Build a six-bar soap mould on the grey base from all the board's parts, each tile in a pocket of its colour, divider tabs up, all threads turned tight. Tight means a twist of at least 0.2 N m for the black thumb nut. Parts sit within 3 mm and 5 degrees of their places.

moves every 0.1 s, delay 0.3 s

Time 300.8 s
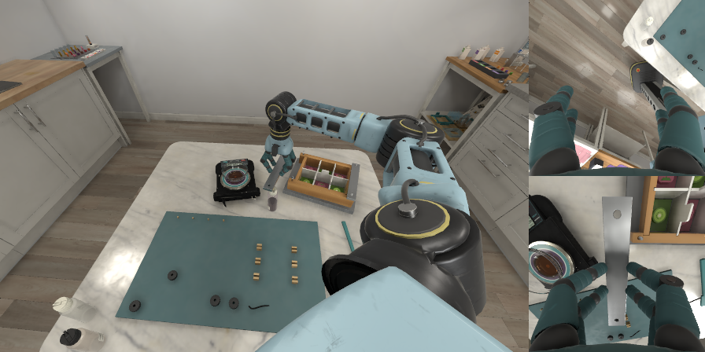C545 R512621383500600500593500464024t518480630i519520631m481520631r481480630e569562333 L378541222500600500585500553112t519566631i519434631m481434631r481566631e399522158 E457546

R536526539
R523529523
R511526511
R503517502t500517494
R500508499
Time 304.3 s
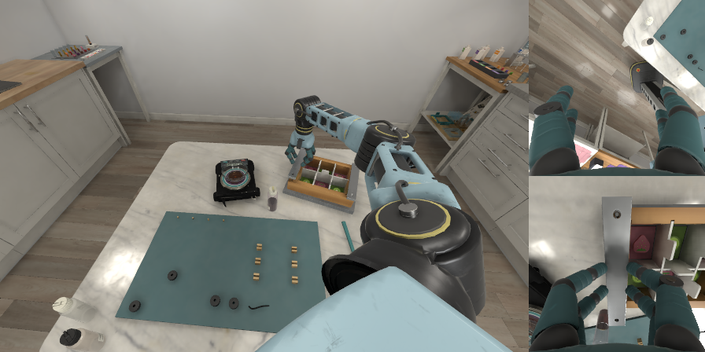C545 R532634406500600500593500463024t518480630i519520631m481520631r481480630e560567336 L378541222500600500585500553112t519566631i519434631m481434631r481566631e399522158 E457546

hold
hold
R501503498
R501508498
R500510498
R500509499
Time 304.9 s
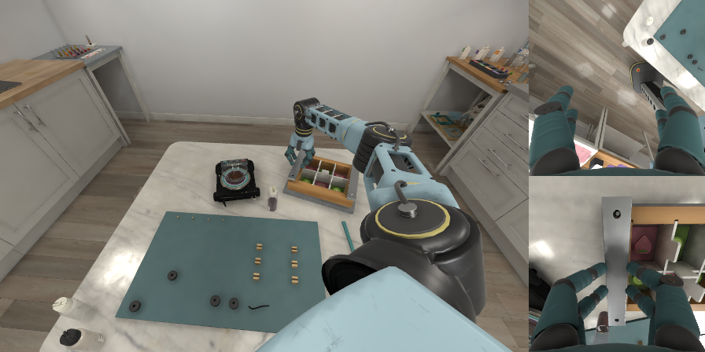C545 R532636407500600500593500463024t518480630i519520631m481520631r481480630e560567336 L378541222500600500585500553112t519566631i519434631m481434631r481566631e399522158 E457546

R500507499
hold
hold
R500506499
hold
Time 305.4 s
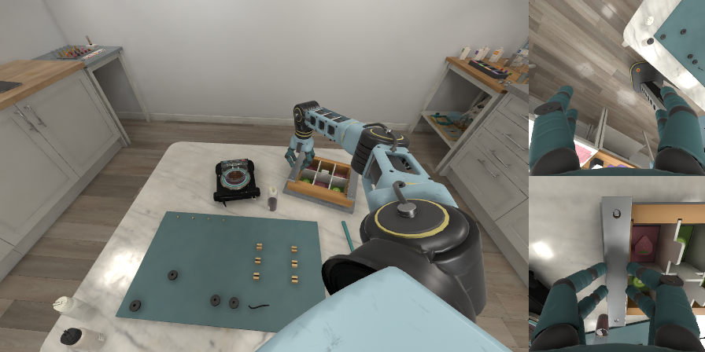C545 R532638407500600501593500463024t518480630i519520631m481520631r481480630e559568337 L378542223500600500585500553112t519566631i519434631m481434631r481566631e399522159 E457546

hold
R500501499
R500495499
R500488499
R500482499
R501477498
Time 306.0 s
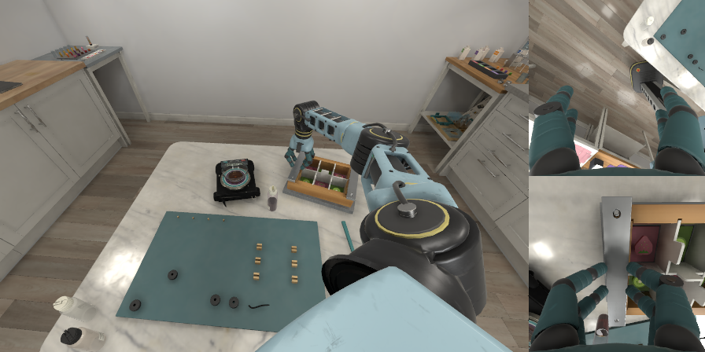C545 R532638407500600501593500463024t518480630i519520631m481520631r481480630e558568337 L378542223500600500585500553112t519566631i519434631m481434631r481566631e399522159 E457546

R501476497
R500479498
R500483499
R500489499
hold
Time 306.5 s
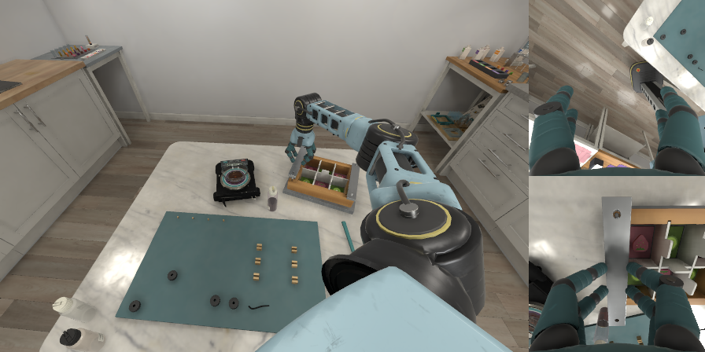C545 R532631407500600501593500463024t518480630i519520631m481520631r481480630e561566336 L378541222500600500585500553112t519566631i519434631m481434631r481566631e399522158 E457546

hold
hold
hold
hold
hold
hold
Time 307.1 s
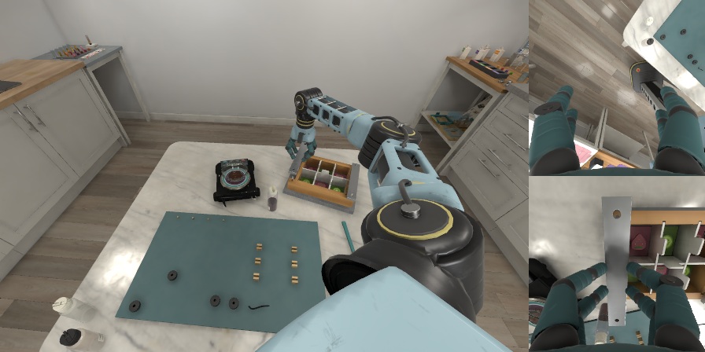C545 R532628406500600500593500463024t518480630i519520631m481520631r481480630e562565336 L378541222500600500585500553112t519566631i519434631m481434631r481566631e399522158 E457546

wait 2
R501510499
R501520499501500500500
R501521499
R501514499
R500508499
R500506498
R500504498
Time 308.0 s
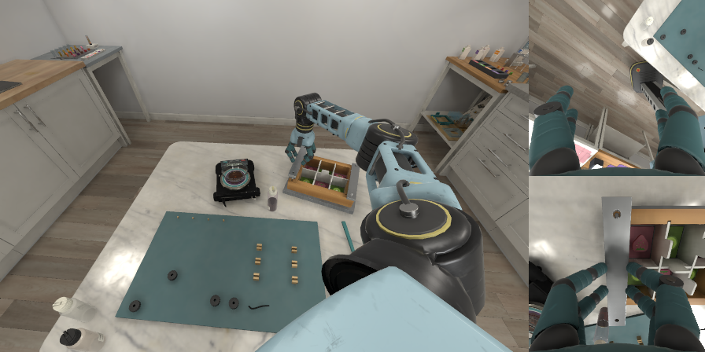C545 R532633407500600501593500463024t518480630i519520631m481520631r481480630e561566336 L378541222500600500585500553112t519566631i519434631m481434631r481566631e399522158 E457546

hold
hold
hold
R500503499
R500507499
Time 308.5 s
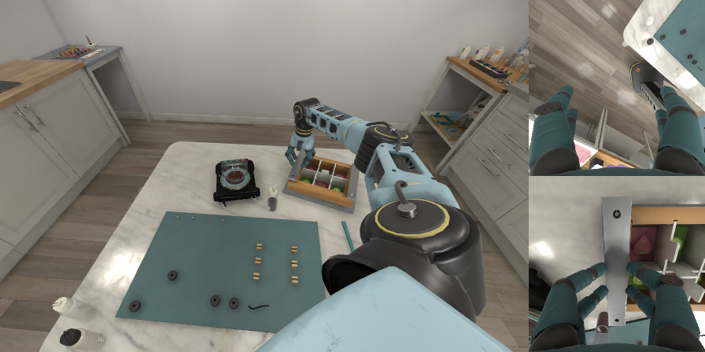C545 R532636407500600501593500463024t518480630i519520631m481520631r481480630e560567336 L378541222500600500585500553112t519566631i519434631m481434631r481566631e399522158 E457546

R500510499
R500509499
R501506498
hold
hold
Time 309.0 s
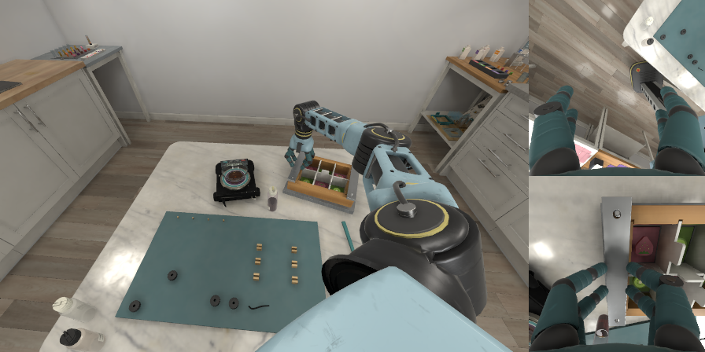C545 R532639407500600501593500463024t518480630i519520631m481520631r481480630e559568336 L378541222500600500585500553112t519566631i519434631m481434631r481566631e399522158 E457546

hold
hold
R500500499t500512496i500478491m500478491r500521492
Rt500504499i500492498m500492498r500507498
Rt500499500i500501500m500501500r500499500
Rt500497500i500503500m500503500r500497500
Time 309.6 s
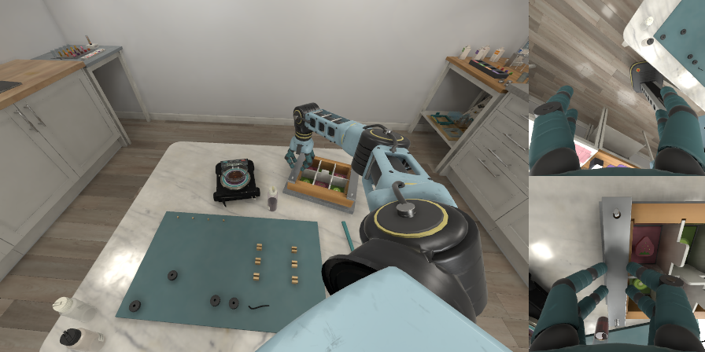C545 R533640407500600501593500463024t518480630i519520631m481520631r481480630e559569336 L378541222500600500585500553112t519566631i519434631m481434631r481566631e399522158 E457546

Rt500496500i500504500m500504500r500496500
hold
Ri500502500m500502500
Rt500499500i500502500m500503500
Rt500498500i500502500r500499500
Rr500498500
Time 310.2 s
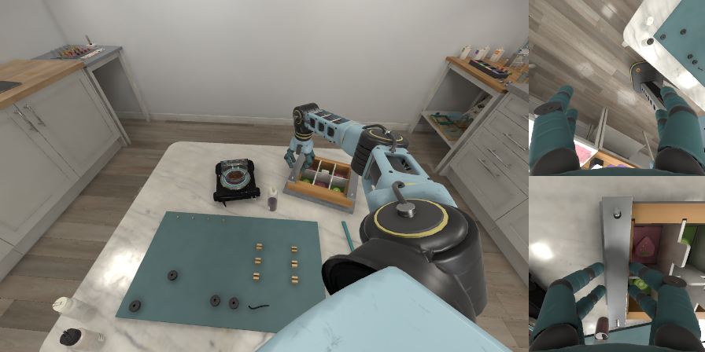C545 R532640407500600501593500463033t518476630i519524631m481524631r481476631e559569336 L378541222500600500585500553112t519566631i519434631m481434631r481566631e399522158 E457546

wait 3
R500488499
R498476497500498500500
R491460489499492500500
R481452478499485500500
R470456466499476500500
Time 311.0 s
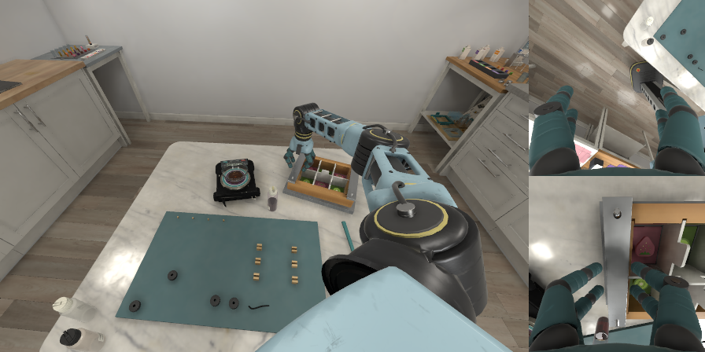C545 R532640407500600501593500463038t518473631i519527631m481527631r481473631e559569336 L378541222500600500585500553112t519566631i519434631m481434631r481566631e399522158 E457546

R462467458499470500500
R457480454499466500500
R455489452499465500500
R454495451499465500500
R455498451498465500500
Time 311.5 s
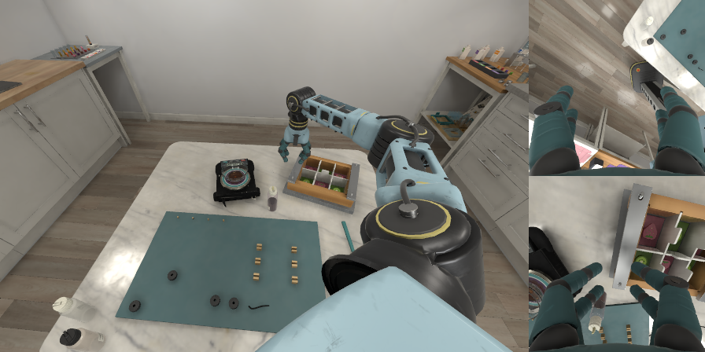C545 R524623398500600501599500485038t518473631i519527631m481527631r481473631e567563334 L378541222500600500585500553112t519566631i519434631m481434631r481566631e399522158 E457546

R455499451498464500500
R455500451499464501500
R454500451499464501500e484505506
R455500452499465501500
R455500452499465500500
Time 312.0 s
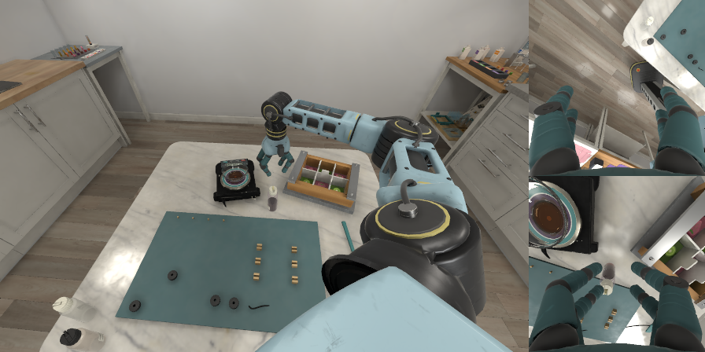C545 R505621379501600501594499534038t518473631i519527631m481527631r481473631e567563334 L378541222500600500585500553112t519566631i519434631m481434631r481566631e399522158 E457546

R455500452499465500500
R455499452499465500500
R455499452500465500500
R455499453500465501500
R455499452500465501500
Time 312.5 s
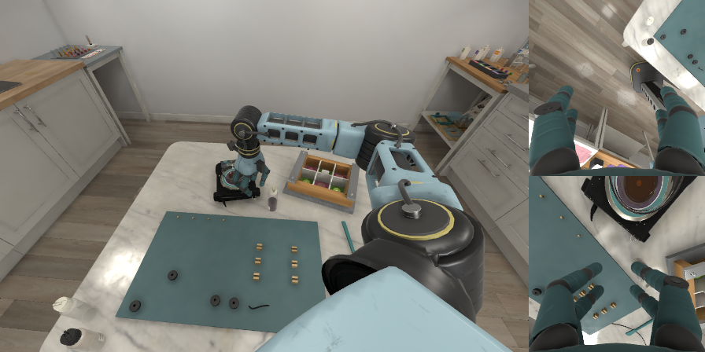C545 R486621359500600500565500576038t518473631i519527631m481527631r481473631e559566336 L378542222500600500585500553112t519566631i519434631m481434631r481566631e399522158 E457546

R456499453499465501500
R456499452499465500500
R456500453499465500500
R455501453500465501500
R456505453500465501500
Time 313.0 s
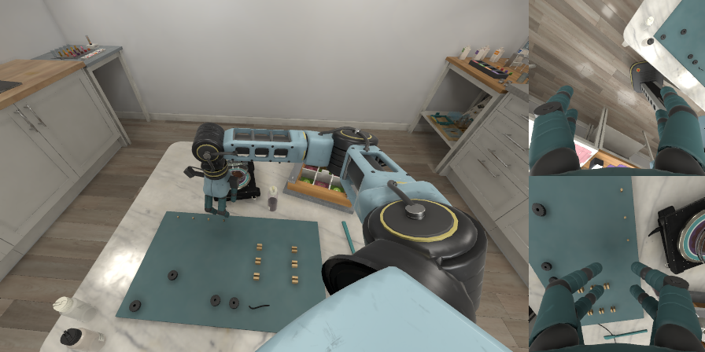C545 R467621340500600500520500598038t518473631i519527631m481527631r481473631e543571338 L378542222500600500585500553112t519566631i519434631m481434631r481566631e399522158 E457546

R456511453500465501500
R458524454500466501500
R461536458500469501500
R471547467500476501500
R481551479500484501500
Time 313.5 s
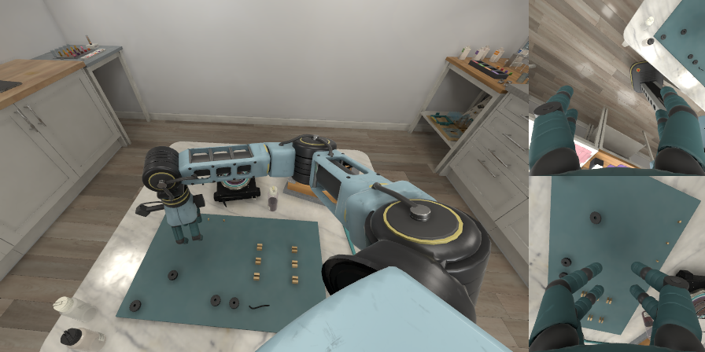C545 R448622321501600500470500595038t518473631i519527631m481527631r481473631e523573336 L378542222500600500585500553112t519566631i519434631m481434631r481566631e400522158 E457546

R491545489
R498534496
R501521499
hold
hold
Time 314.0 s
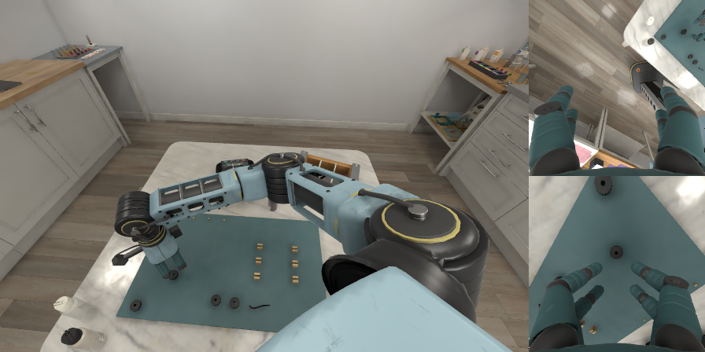C545 R436640308501600500441500581038t518473631i519527631m481527631r481473631e510579328 L378542222500600500585500553112t519566631i519434631m481434631r481566631e400522158 E457546

hold
hold
hold
hold
hold
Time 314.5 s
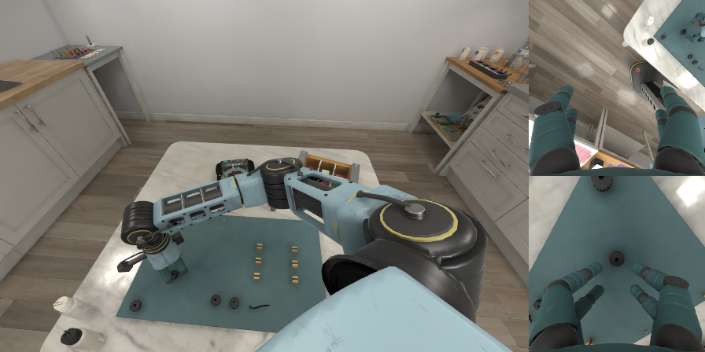C545 R436645308500600500440500580038t518473631i519527631m481527631r481473631e510581327 L378542222500600500585500553112t519566631i519434631m481434631r481566631e400522158 E457546

R503500501
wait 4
R502505501t500501500i500497499m500497499r500502500
R502511501t500505499i500491498m500491498r500508498
R502517500t500502500i500496500m500496500r500503500
R502519499t500499501i500502501m500502501r500499501
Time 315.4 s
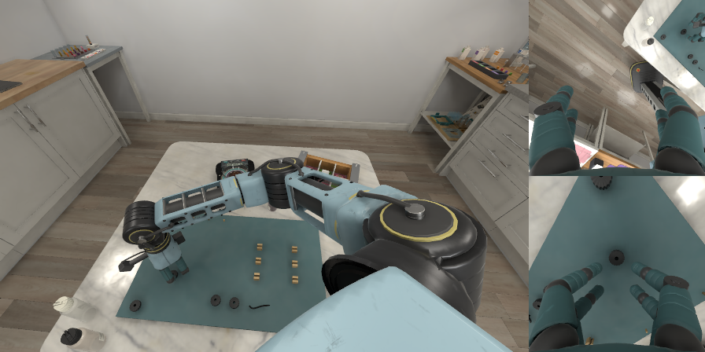C545 R436645308500600500440500580038t518473631i519527631m481527631r481473631e510581328 L378542222500600500585500553112t519566631i519434631m481434631r481566631e400522158 E457546

R502518500
R501514500
R502509500
hold
hold
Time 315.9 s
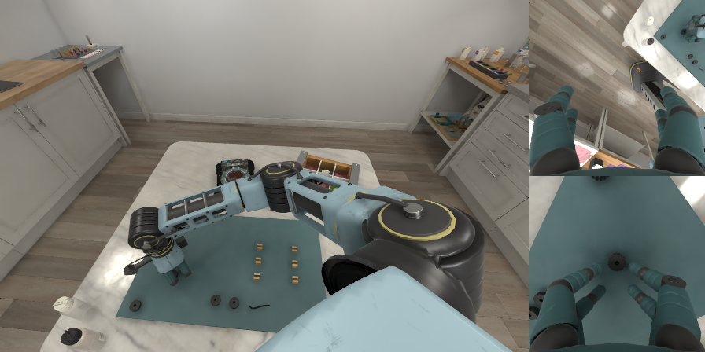C545 R436652308500600500441500580034t518474631i519524631m481524631r481475631e510583326 L378542222500600500585500553112t519566631i519434631m481434631r481566631e400522158 E457546

R501500500
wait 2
Rt500511500i500490500m500489500r500506500
hold
Rt500506500i500494500m500494500r500506500
Ri500499500m500496500r500506500
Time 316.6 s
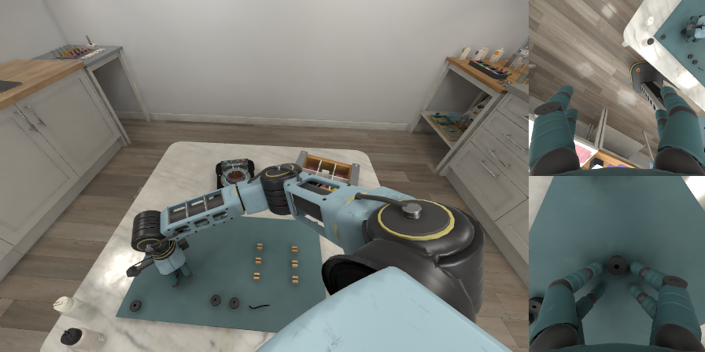C545 R436654308500600500441500580036t518474631i519526631m481526631r481474631e510584326 L378542222500600500585500553112t519566631i519434631m481434631r481566631e400522158 E457546

Rt500503499i500497499r500502499
Rt500512496i500484494m500486495r500513495
Rt500519492i500472487m500475488r500524489
Rt500520490i500469484m500474485r500525487
Rt500517493i500473487m500486492r500514493
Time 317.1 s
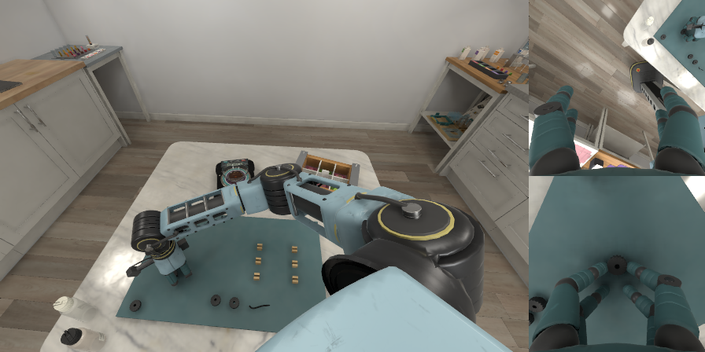C545 R436654308500600500440500580023t518481632i519520632m481516631r481482631e510584326 L378542222500600500585500553112t519566631i519434631m481434631r481566631e400522158 E457546

Rt500513495i500476490m500491495r500509496
Ri500477490m500493496r500507496
Rt500512496i500478491m500493497r500506497
Rt500511496i500479492m500494497
Ri500480492m500495497r500505498
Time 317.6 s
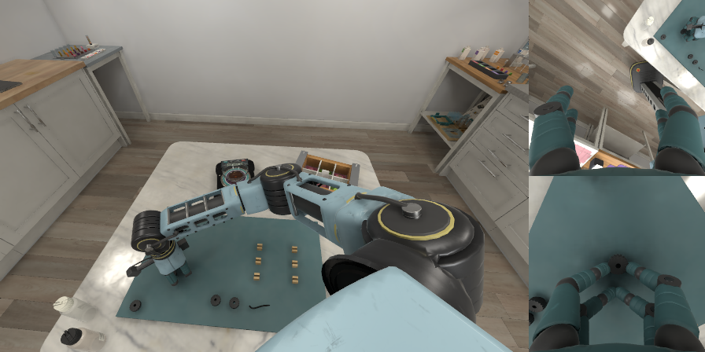C545 R436654308500600500441500580018t518485630i519519631m481504627r481493627e510584326 L378542222500600500585500553112t519566631i519434631m481434631r481566631e400522158 E457546

R502498500t500510496i500481493m500496498r500504498
R502489500i500482493
R502476501
R504457503i500481493
R509442507
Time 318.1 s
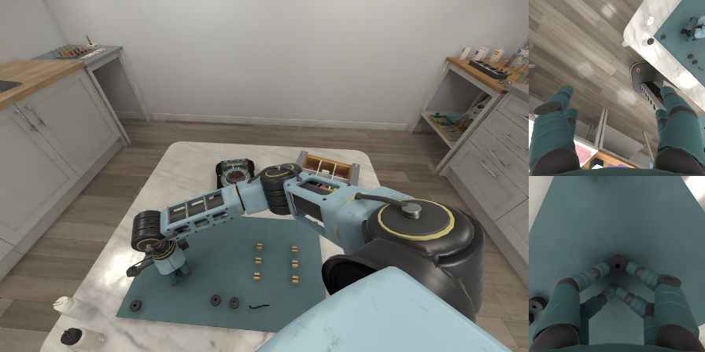C545 R436654308500600500440500580019t518484631i519519631m481505627r481492627e510584326 L378542222500600500585500553112t519566631i519434631m481434631r481566631e400522158 E457546

R518433514499502500500t501511496i500480492m500494497r500505498e517477519
R529434523500503499500e527477521
R541445534500505499500
R551459543500506499500
R558475549500507499500
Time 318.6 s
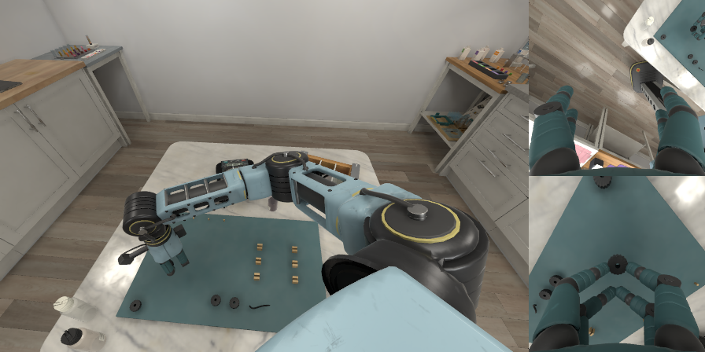C545 R439637310499600500441499581019t518484631i519519631m481505627r481492627e513578331 L378542222500600500585500553112t519566631i519434631m481434631r481566631e400522158 E457546

R562487552500507499500
R564495553500507499500
R565498553500507499500
R564500553500508499500
R564500553500508499500
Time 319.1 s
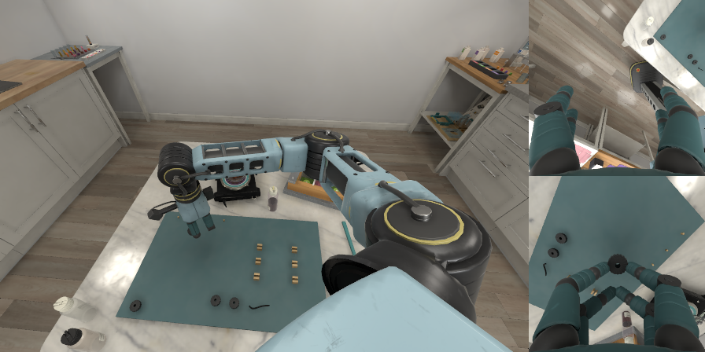C545 R458621327499600500448499585019t519484631i519519631m481505627r481492627e534571339 L378542222500600500585500553112t519566631i519434631m481434631r481566631e400522158 E457546

R564500553500508499500
R564499553500507500500
R564499553500507500500
R563499553500507500500
R563500553501507499500
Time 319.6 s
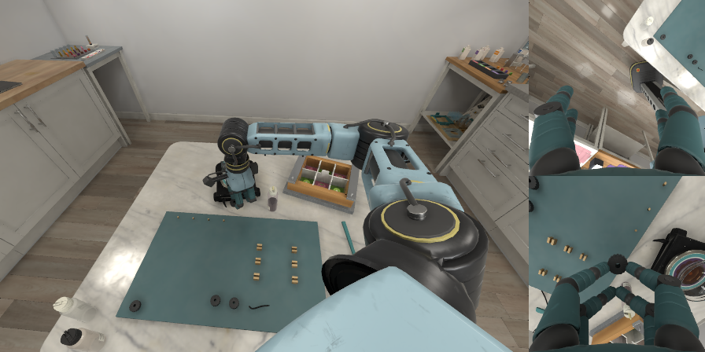C545 R484621349500600500457500590019t519484631i519519631m481505627r481492627e560564337 L378542222500600500585500553112t519566631i519434631m481434631r481566631e399522158 E457546

R563501552501507499500
R562504552501508499500
R560509550501507499500
R552518543501506500500
R541527533501505500500
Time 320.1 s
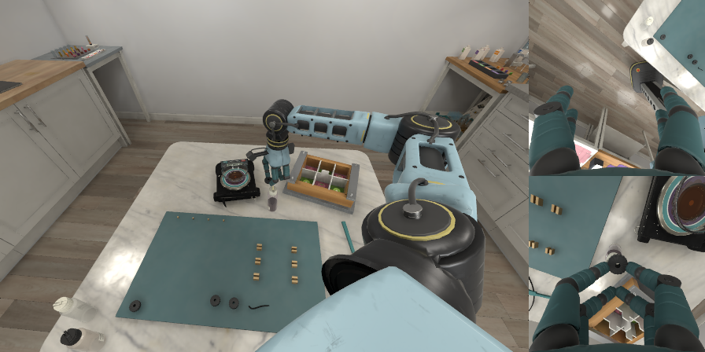C545 R510621372499600499466500594019t519484631i519519631m481505627r481492627e574558331 L378542223500600500585500553112t519566631i519434631m481434631r481566631e399522158 E457546

R526529520
R512526509i501480492m500495498
R504517502i501480492
Ri502480492
Ri502480492
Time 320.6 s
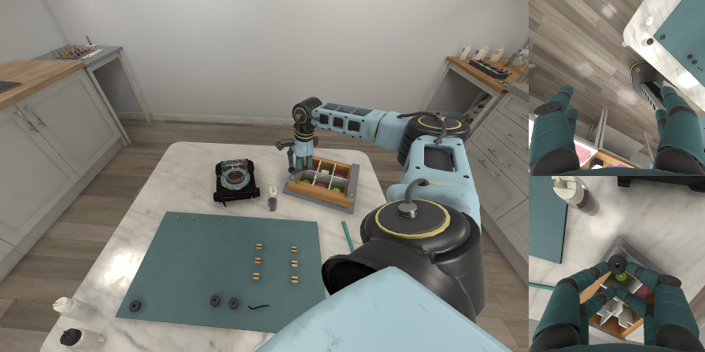C545 R529629388499600499475501597019t519484631i519519631m481505627r481492627e576558329 L378542223500600500585500553112t519566631i519434631m481434631r481566631e399522158 E457546

Rt499511496i502480492
Ri502480492
Ri502481492
Ri502481492
Ri502481492r500504498
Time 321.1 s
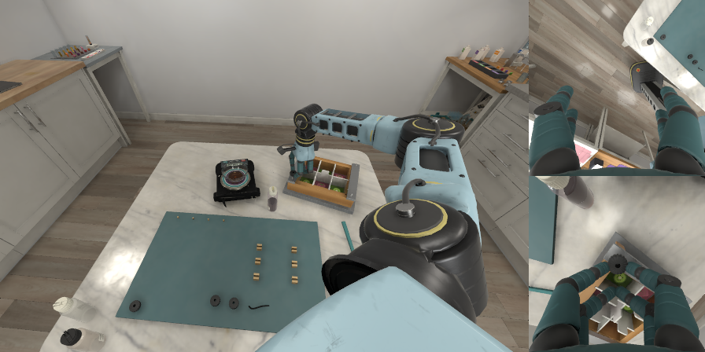C545 R530633389500600500475500597019t519484631i519519631m481505627r481492627e575559330 L378542223500600500585500553112t519566631i519434631m481434631r481566631e399522158 E457546

R499499498i502481492
Ri502481492
R499499498i502481492r500505498
Ri502481492
Ri502481492
Ri502481492
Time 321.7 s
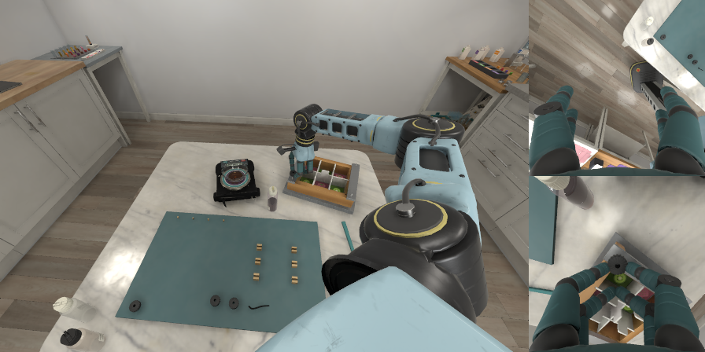C545 R530633389500600500475500597019t518484631i519518631m481505627r481492627e575559330 L378542223500600500585500553112t519566631i519434631m481434631r481566631e399522158 E457546

Ri502481492
Rt500510497i502481492
Ri502481492
Ri502481492
Ri502482493m500496498r500504498
Ri502482493
Ri502483493m500497498
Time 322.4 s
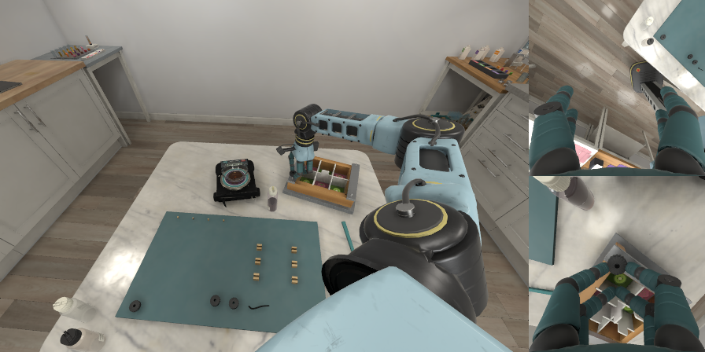C545 R530633389500600500475500597019t518483631i519518631m481505627r481492627e575559330 L378542223500600500585500553112t519566631i519434631m481434631r481566631e399522158 E457546

Ri502483494r500503499
Ri502483494
Ri502483494
Ri502483493
Ri501483493
R499500498i501483494
Ri501483494
R499501498i501483494
R499502499i501483494
R500505499i501483494
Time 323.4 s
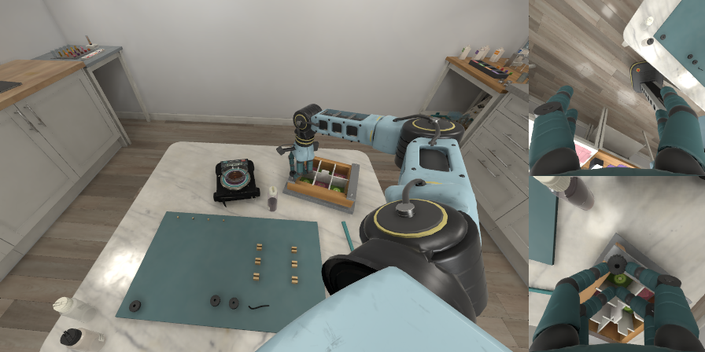C545 R530633389500600500475500597019t518483631i519518631m481505627r481492627e575559330 L378542223500600500585500553112t519566631i519434631m481434631r481566631e399522158 E457546

R500506499t500510497i501483494m500497499
Ri501483494
Ri501483494
R501501499i501484494m500497499r500502499
Rt500509497i501484494m500498499
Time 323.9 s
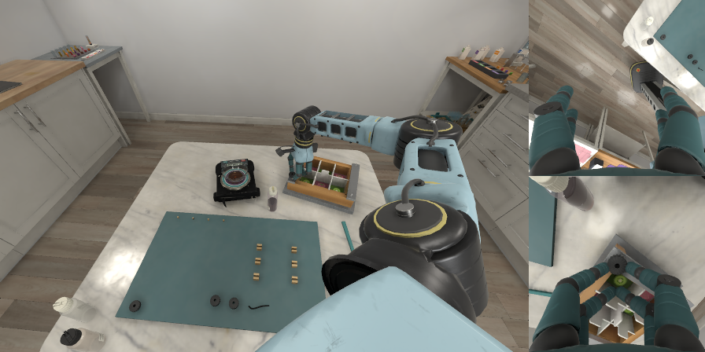C545 R529635389500600500475500597019t518483631i519518631m481505627r481492627e575560330 L378542223500600500585500553112t519566631i519434631m481434631r481566631e399522158 E457546

Ri501485494r500501499
Ri501485494m500499499
R501502499i501486495r500501500
R501504499i501485495m500498499
R501504498500507499500t500510497i501484494m500497499r500503499
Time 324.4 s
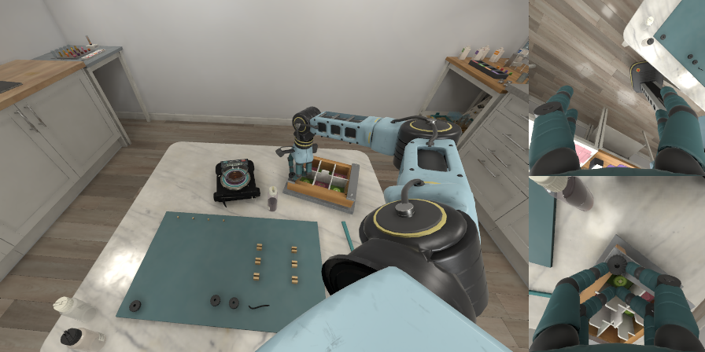C545 R529635389499600500475500597019t518483631i519518631m481505627r481492627e575560330 L378542223500600500585500553112t519566631i519434631m481434631r481566631e399522158 E457546

R501504496500521499500i501483494
R501503493500538499500t500510497i501483494m500496499r500504499
R500502490500555500500
R498502488500566500500i501485495m500497499r500503499
R496502487500573500500t501509497i501486495m500498499r500502499
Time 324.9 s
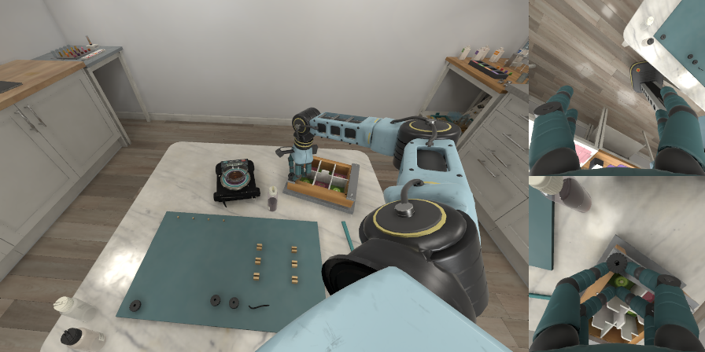C545 R529636389500600500482500598018t518484631i519518631m481505627r481492628e575560330 L378542223500600500585500553112t519566631i519434631m481434631r481566631e399522158 E457546

R493502488500575500500t501508498i501487496m500500499r500501500
R491502490500575500500t501507498i501488496m500501500r500499500
R489501493499575500500t500506498i501489496m500501500r500498500
R487501495499576500500i501489497m500501501
R487501498500576500500i501489497e492504505
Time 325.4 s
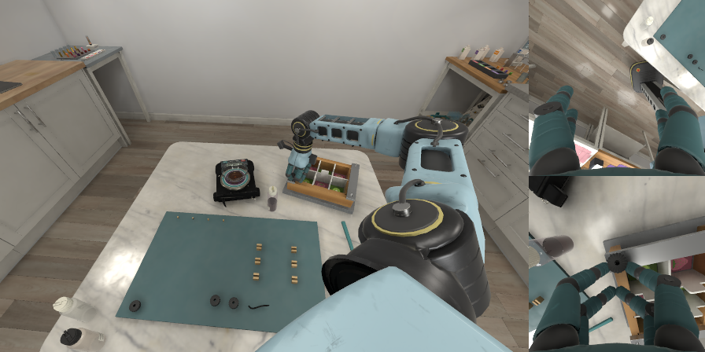C545 R528636384500600500566500575018t518484631i519518631m481505628r481492628e577559329 L378542223500600500585500553112t519566631i519434631m481434631r481566631e399522158 E457546

R487501501500576500500t500508498i501488496m500499500r500501500e491504505
R488500504500575500500i501486495m500498499r500502499e490503506
R490500507500575500500i501486495
R492500509500575500500t500507498i501487496m500499500r500501500
R494500511500575500500t500506498i501489497m500501501r500499501
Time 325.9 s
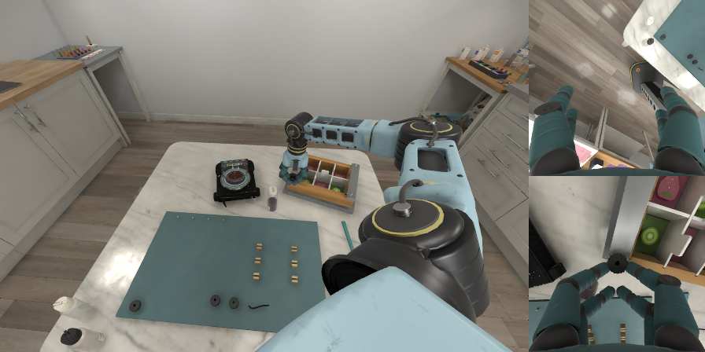C545 R523636383500600500598500478019t518484631i519518631m481507628r481490628e575560330 L378542223500600500585500553112t519566631i519434631m481434631r481566631e399522158 E457546

R497501511500575500500i501490497m500503501r500497501
R500501512500575500500t500505498i501492497m500503501r500497501
R502500512500575500500t500504498i501493498m500504501r500496501
R505500511500575500500i501493498
R508500509500575500500t501507498i501489497m500498500r500502500
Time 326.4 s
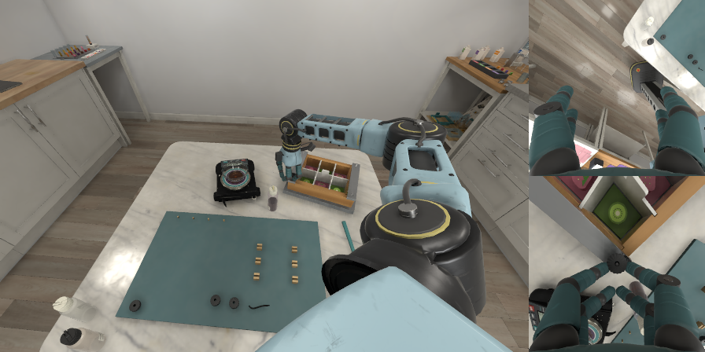C545 R520636386500600500527500404019t518483632i519518631m481507628r481490628e571562332 L378541223500600500585500553112t519566631i519434631m481434631r481566631e399522158 E457546

R510500508500575500500t501511496i501484494m500492496r500508497
R512500506500575500500t501515495i501479492m500487494r500513495
R513500503500575500500i501481492m500490495r500510496
R514500500500575500500t500513496i501482493m500495498r500506498
R514500497500575500500t500511496i501484493m500497498r500504498
